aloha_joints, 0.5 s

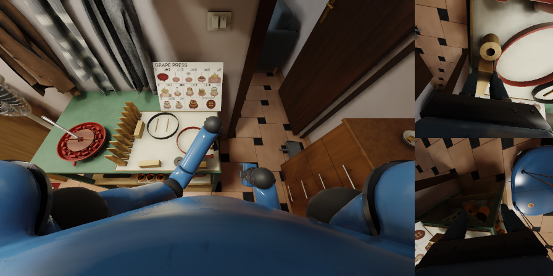R joints -10 -35 144 0 -89 -76, 286 -179 57, 34 6 -94, -94 7 -33, 74. L joints -35 14 104 -10 -100 29, 502 -29 74, 34 -2 -94, 5 100 0, 29. Torso joints 612. Base. Head 0 61. Camera 96 0 760, 49 0 -87, 0 -100 0
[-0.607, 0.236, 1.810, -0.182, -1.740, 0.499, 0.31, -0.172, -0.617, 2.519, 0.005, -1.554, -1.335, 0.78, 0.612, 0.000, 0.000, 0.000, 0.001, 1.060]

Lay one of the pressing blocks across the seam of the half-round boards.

[-0.409, 0.194, 2.003, -0.133, -1.824, 0.323, 0.18, -0.172, -0.617, 2.519, 0.005, -1.553, -1.335, 0.78, 0.612, 0.000, 0.000, 0.000, 0.000, 1.060]
